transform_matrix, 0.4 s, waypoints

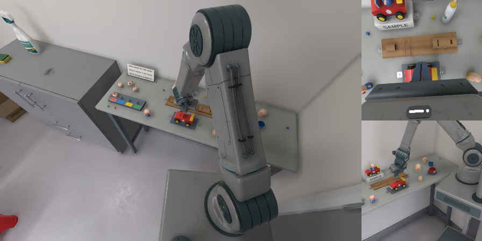R 530 159 92, 40 -11 -91, -27 -96 0, 3. Base. Camera -7 156 789, 54 4 -84, 8 -100 0
matrix: 0.876 -0.267 0.401 0.530 -0.243 -0.964 -0.112 0.159 0.416 0.001 -0.909 0.092; gripper: 0.003
base: 0.000 0.000 0.000

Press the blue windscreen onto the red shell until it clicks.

matrix: 0.879 -0.258 0.400 0.504 -0.235 -0.966 -0.108 0.200 0.415 0.001 -0.910 0.081; gripper: 0.000
